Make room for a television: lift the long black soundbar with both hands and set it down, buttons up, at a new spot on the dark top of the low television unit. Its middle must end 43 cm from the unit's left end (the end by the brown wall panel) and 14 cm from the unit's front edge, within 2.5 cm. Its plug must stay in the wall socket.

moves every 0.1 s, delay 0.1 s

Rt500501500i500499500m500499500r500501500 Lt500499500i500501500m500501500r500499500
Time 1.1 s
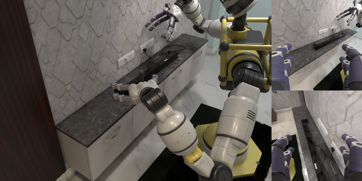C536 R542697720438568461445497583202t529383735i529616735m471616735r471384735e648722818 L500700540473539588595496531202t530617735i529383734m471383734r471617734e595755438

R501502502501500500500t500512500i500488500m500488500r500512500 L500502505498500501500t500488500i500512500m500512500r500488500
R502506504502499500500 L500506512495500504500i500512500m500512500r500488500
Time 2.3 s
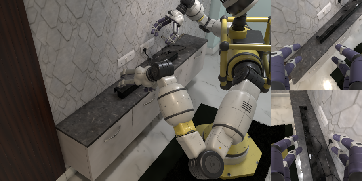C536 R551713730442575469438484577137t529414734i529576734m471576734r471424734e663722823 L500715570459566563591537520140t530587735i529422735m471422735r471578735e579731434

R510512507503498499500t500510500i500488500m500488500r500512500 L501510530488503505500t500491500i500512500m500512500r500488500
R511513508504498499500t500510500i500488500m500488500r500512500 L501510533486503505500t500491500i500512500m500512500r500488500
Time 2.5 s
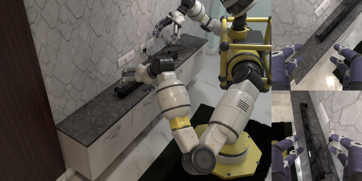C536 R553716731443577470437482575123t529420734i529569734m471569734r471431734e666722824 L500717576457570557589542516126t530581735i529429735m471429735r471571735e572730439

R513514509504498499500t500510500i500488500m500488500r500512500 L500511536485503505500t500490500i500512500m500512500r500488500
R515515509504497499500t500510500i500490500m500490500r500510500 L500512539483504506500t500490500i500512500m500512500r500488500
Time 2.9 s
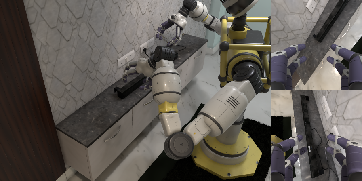C536 R558722735445579473434478572097t529433734i529555734m471555734r471445734e675720826 L499723591454578542586551500099t530568735i529444735m471444735r471556735e552728458

R515516507504497499500t500512500i500498500m500498500r500502500 L500513540482504504500t500488500e459488566
R515516508504497499500t500505500i500488499m500488499r500512499 L501513541482505503500t500499499i500504499m500504499r500496499e464479561
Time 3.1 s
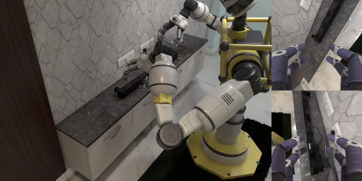C536 R562726737446581475432476569087t529441734i529554734m471554734r471446734e680719827 L499726599452582533584553490091t530561735i529445735m471445735r471555735e542726471

R515516508504497499500t500502500i500499500m500499500r500501500 L500513539482505502500t500489498i500519497m500519497r500481497e468463552
R515516507504497499500t500502500 L499514540482505502500t500497500i500503500m500503500r500497500e471452548
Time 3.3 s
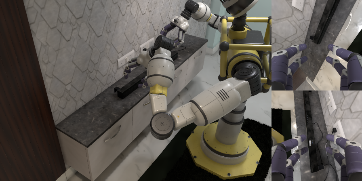C536 R565729738447582477430474567078t529445734i529549734m471549734r471452734e685717828 L499729607451584523582553480085t530559734i529448734m471448734r471552734e534722485

R514517507504498499500 L499516539483505501500t500486498i500514497m500514497r500486497e477450547
R514517506504497499500 L499516538483505500500t500500501i500490501m500490501r500510501e481450548
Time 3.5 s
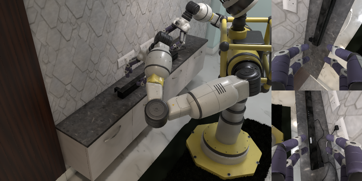C536 R568733740449583479429472565080t529446734i529551734m471551734r471448734e690715828 L499733616450586512580551469072t530553734i529455734m471455734r471544734e527712496

R513517505503497499500 L499517537484506499500e486451549
R512519505503497498500 L498519537484506498500i500489502m500489502r500511502e490454550
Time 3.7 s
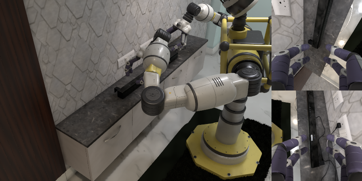C536 R571737741450584481427471562080t529447734i529552734m471552734r471448734e695712829 L498736623450587501579546460069t530550734i529455733m471455733r471545733e523700508

R510517504503497499500 L497518532486506498500e495459548
R509515504502498499500 L497516527488505498500e498468539
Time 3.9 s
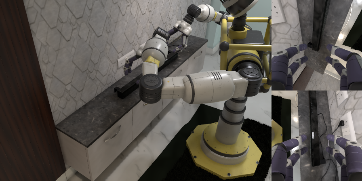C536 R573741742451585482425470560080t529447734i529552734m471552734r471447734e699710829 L497741630451586491578540451079t530552735i529448734m471448734r471552734e521690520

R506510502502499499500 L498513519492504498500e500478528
R504508501501499499500 L498511513496503498500e501485517
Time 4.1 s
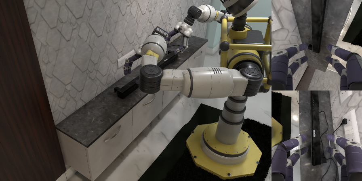C536 R575744743452586483425469558080t529447734i529552734m471553734r471447734e702707829 L497744635451586484577534445079t530552735i529447734m471447734r471552734e520682530

R502504501 L499506507499502498500e501492506
Re504498500
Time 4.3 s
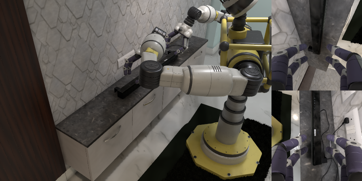C536 R576746743452586483424469557080t529447734i529552734m471552734r471447734e703707829 L496746637452586481576531443079t530552735i529447734m471447734r471552734e520678536

R500500500500500500500
hold
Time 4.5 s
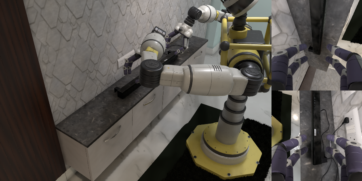C536 R576746744452586483424469557080t529447734i529553734m471553734r471447734e704706829 L496746638452586482576530443079t530552735i529447734m471447734r471552734e520677536

R499499500
R496503503 L496503503501500500500e500493498
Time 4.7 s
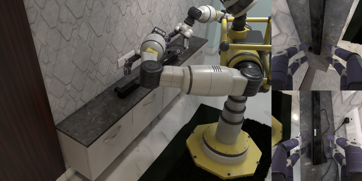C536 R576746744452586483424469557080t529447734i529553734m471553734r471447734e704707829 L496746638452586483576531443079t530552735i529447734m471447734r471552734e520678536

R491509507501500499500e492511499 L490510507502500499500e501485500
R489517508502501499500 L489517509502501498500e502481500
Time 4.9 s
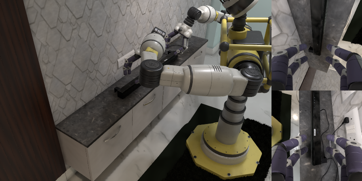C536 R575747744453586483424469557080t529447734i529553734m471553734r471447734e703708829 L495747638452586483576531443079t530552735i529447734m471447734r471552734e520677535

R490523507503501499500 L490521507503502498500e502485499
R495530504503501498500 L494528504504502498500
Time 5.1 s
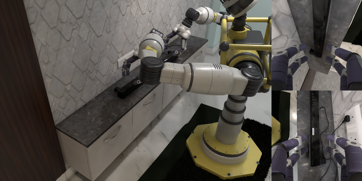C536 R573751746453587485424469557080t529447734i529553734m471553734r471447734e701711829 L493751640453587484576531443079t530552735i529447734m471447734r471552734e521673536

R497532501503502498500 L497532502504502498500
R500526499 L500528500503501498500
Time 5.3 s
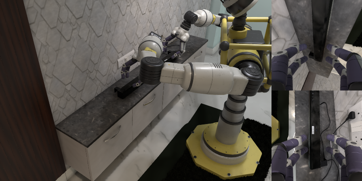C536 R571758747455588487424470557080t529447734i529553734m471553734r471447734e699714828 L492758641454588486576531443079t530552735i529447734m471447734r471552734e521672536

R501522500 L500522500502501499500
R501516500501500500500 L500515500
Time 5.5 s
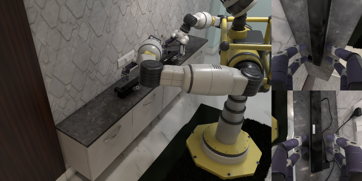C536 R571763747455589488424469558080t529447734i529553734m471553734r471447734e699717828 L492764641455589488576531443079t530552735i529447734m471447734r471552734e521676535

R500510500 L501511500
R500505500
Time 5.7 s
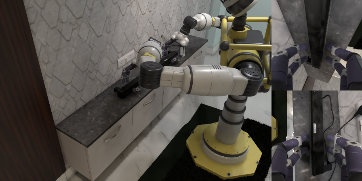C536 R571766747455589489424469557080t529447734i529553734m471553734r471447734e700718827 L491766641455589489576531443079t530552735i529447734m471447734r471552734e520678534

L500502500
hold
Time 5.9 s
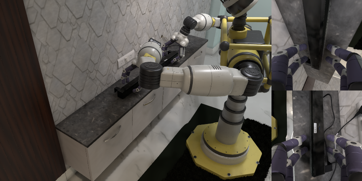C536 R571767747455589489424469557080t529447734i529553734m471553734r471447734e700718827 L492767641455589489576531443079t530552735i529447734m471447734r471552734e520679534

hold
Rt500503500i500497500m500497500r500503500 Lt500496500i500503500m500503500r500497500
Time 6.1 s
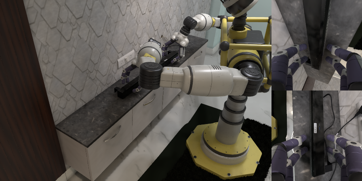C536 R571767747455589489424469557080t529447734i529553734m471553734r471447734e700718827 L492767641455589489576531443079t530552735i529447734m471447734r471552734e520679534

Rt500505500i500495500m500495500r500505500 Lt500495500i500505500m500505500r500495500
Rt500505500 Lt500495500
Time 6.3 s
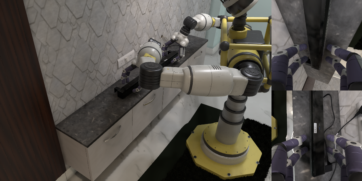C536 R571767747455589489424469557077t529449734i529551734m471551734r471449734e700718827 L492767641455589489576531443076t530550735i529449734m471449734r471551735e520679534

Rt500505500i500495500m500495500r500505500 Lt500495500i500505500m500505500r500495500
Rt500505500i500495500m500495500r500505500 Lt500495500i500505500m500505500r500495500
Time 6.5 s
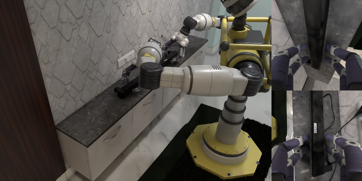C536 R571767747455589489424469557071t529452735i529548734m471548734r471452734e700718827 L492767641455589489576531443070t530547735i529452735m471452735r471548735e520679534

Rt500505500i500495500m500495500r500505500 Lt500495500i500505500m500505500r500495500
Rt500505500i500495500m500495500r500505500 Lt500495500i500505500m500505500r500495500
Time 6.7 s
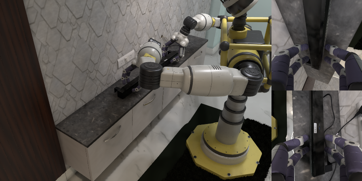C536 R571767747455589489424469557064t529456734i529545734m471545734r471455734e700718827 L492767641455589489576531443063t530544735i529455735m471455735r471545735e520679534

Rt500505500i500495500m500495500r500505500 Lt500499500i500505500m500505500r500495500
Rt500505500i500499500m500495500r500505500 Li500505500m500505500r500495500
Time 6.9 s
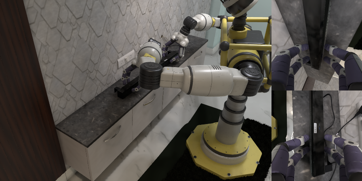C536 R571767747455589489424469557059t529459734i529543735m471542734r471458734e700718827 L492767641455589489576531443059t530542735i529458734m471457735r471542734e520679534

Rt500505500i500501500m500495500r500500501 Li500505500m500499500r500495500
Rt500505500m500500501r500499500 Li500505500m500499500r500495500
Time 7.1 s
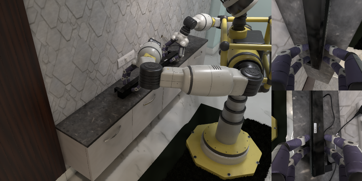C536 R571767747455589489424469557055t529462734i529543735m471540735r471459735e700718827 L492767641455589489576531443057t530543735i529461734m471458735r471539734e520679534

Rt500505500m500501500 Li500501500r500495500
Rt500505500 Lr500499500
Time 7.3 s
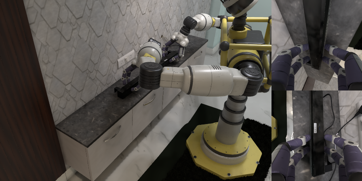C536 R571767747455589489424469557053t529466735i529544735m471541735r471458735e700718827 L492767641455589489576531443056t530543735i529462735m471457735r471536735e520679534

Rt500509497i500485496m500484495r500516496 Lt500488497i500516496m500516496r500486496
Rt500521492i500465489m500464488r500535489 Lt500474492i500536487m500536488r500467487
Rt500533485i500449479m500448477r500550479 L500500500t500463486i500552477m500551478r500451477
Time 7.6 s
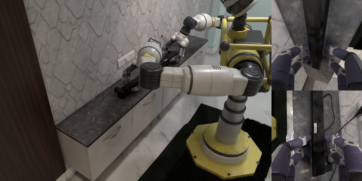C536 R572767747455589489424469557050t529467735i529543734m471540735r471460734e700718827 L492767641455589489576531443054t530542735i529462735m471459734r471535734e520679534

Rt500534485i500450479m500448477r500550478 Lt500463486r500451478
R501497500i500452480 L501497500t500464486r500452478
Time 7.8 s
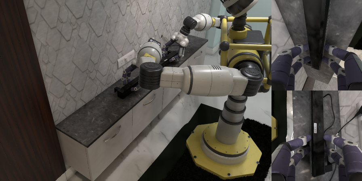C536 R571767747455589489424469557046t529468734i529540733m471538734r471461734e700718827 L491767641455589489576531443051t530540734i529464734m471461734r471534734e520679534

R501494500i500459485r500551478 L500493500i500550477
R500487501 L500487501m500549480
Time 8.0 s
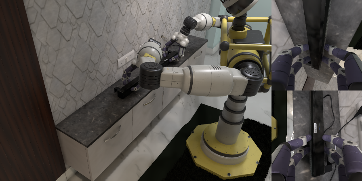C536 R571767747454588488424468557042t529468734i529535731m471537734r471461734e701717828 L492767641456589488576530443050t530540734i529464734m471461734r471534734e520679534

R499481502 L499480501
R498481503 L499479502i500551476m500540485
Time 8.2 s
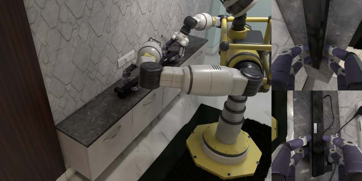C536 R571765747455588488424469557041t530469734i529535731m471537734r471461734e701717828 L491766641455589488576531442050t530540734i529464735m471466731r471533734e520678534

R498484502 L498478502
R499490501 L499485501
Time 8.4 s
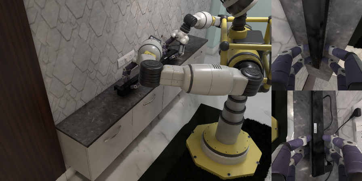C536 R571761747455588488424469557041t530469734i529535731m471537734r471461734e699716828 L491762642455588488576531442050t530540734i529464735m471466731r471533734e521676535

R500493501 L500492501503500498500
R501497501
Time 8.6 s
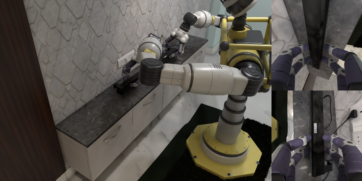C536 R570759748455588488424469557041t530469734i529535731m471538734r471461734e698716828 L491758642455588487576531442050t530540734i529464735m471466731r471533734e521674535

hold
L501496500i500552475
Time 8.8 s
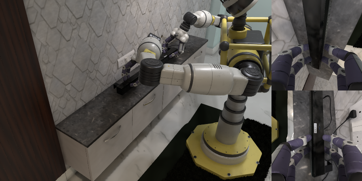C536 R570758748455588488424469557041t530469734i529535732m471538734r471461734e698716828 L491759642455589488576530442050t530540734i529464735m471466731r471533734e521674535

R496497496 L496495496
R490495492 L491494491503500498500
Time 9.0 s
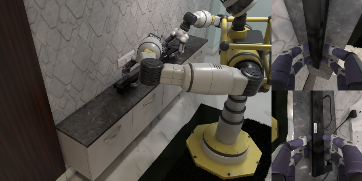C536 R570758748455588488424469557041t530469734i529535732m471538734r471461734e698716828 L491759642455588488576531442050t530540734i529464735m471466731r471533734e521674535

R481495484 L483493483
R475495476 L477493474
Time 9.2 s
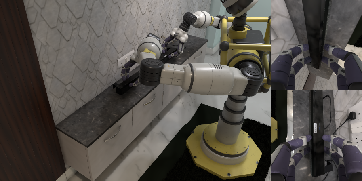C536 R568758746454588488424469557041t530469734i529535732m471538734r471461734e694720827 L489758640455588488576531442050t530540734i529464735m471466731r471533734e521674533

R469495467502500499500 L471493465503499498500
R466495461t500533485i500460486m500448476 L469493459
